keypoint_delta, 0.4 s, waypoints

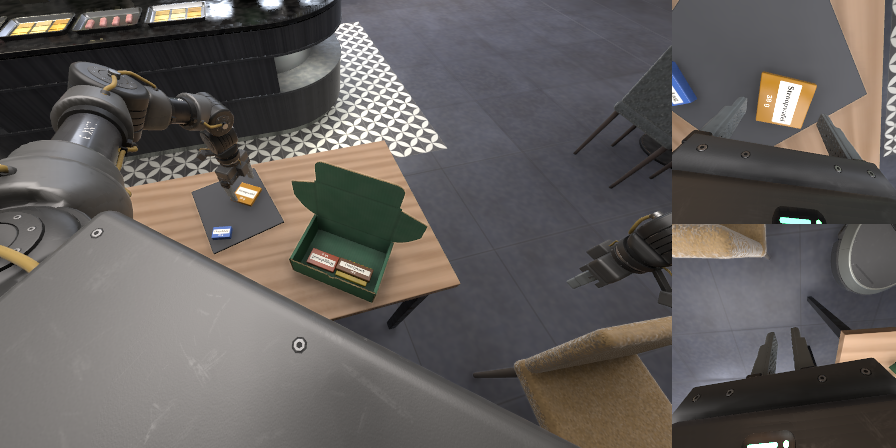R 563 580 208, 0 100 0, -92 0 -39, 20. L -321 692 584, 0 100 0, 34 0 94, 99. Base. Head 26 58. Camera 750, 0 85 53, 100 0 0

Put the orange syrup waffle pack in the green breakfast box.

R499500500501501500502501499 L500535500498500494502500506 B500500500
